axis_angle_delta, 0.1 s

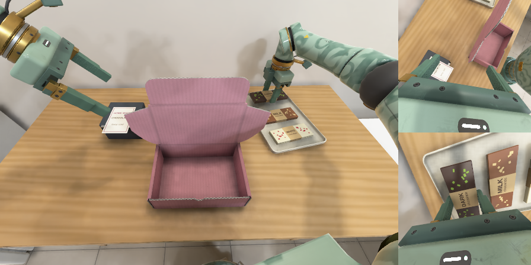R 625 -450 41, -1 0 -100, -99 10 1, 54. L 529 85 247, 0 -57 -82, -100 0 0, 110. Base. Camera 194 -23 465, 60 -19 -78, -30 -96 0

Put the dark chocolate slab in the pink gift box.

right position: 0.0 0.0 2.0; rotation: 0.55 0.42 0.72 0.1; gripper: 4.8
left position: 0.0 0.0 0.0
